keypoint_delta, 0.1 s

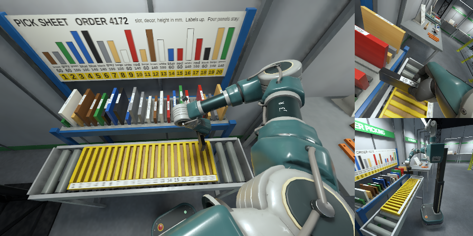R 119 582 371, -1 99 17, 100 0 5, 3, tips 15 33 124, 16 59 125, 7 44 65, -10 41 58, -21 41 53. Base. Head -26 52. Camera 1577, 0 79 61, 100 0 0

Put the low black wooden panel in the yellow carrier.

R499526458506501494497501493t506538479i508463478m500500499r500500500l500500499 B500500500 E501499
